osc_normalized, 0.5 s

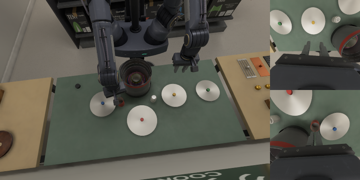R 511 -110 145, 0 0 -100, 31 -95 0, 6. L 403 239 237, 0 0 -100, 0 -100 0, 33. Base. Camera 773 17 831, -40 -3 -92, 1 100 -4

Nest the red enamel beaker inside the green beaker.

[0.003, 0.000, -0.073, 0.000, 0.000, 0.000, 0.85, -0.002, 0.000, 0.001, 0.000, 0.000, 0.000, 0.40, 0.000, 0.000, 0.000]
